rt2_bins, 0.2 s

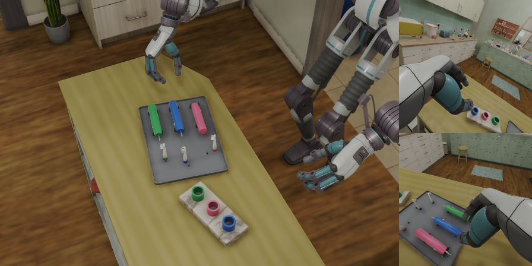R 762 -131 153, -7 45 -89, 97 -17 -16, 38, tips 21 29 153, 30 87 155, 6 88 154. L 756 531 334, 48 -61 -63, -80 -59 -4, 38, tips 21 -29 153, 30 -87 155, 6 -87 154. Camera 1483 1081 1537, -36 -52 -77, -81 58 -1

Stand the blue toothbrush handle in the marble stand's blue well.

0 132 141 120 100 128 125 172 128 128 128 128 128 128 128 128 128 141 141 103 136 136 115 172 128 128 128 128 128 128 128 128 128
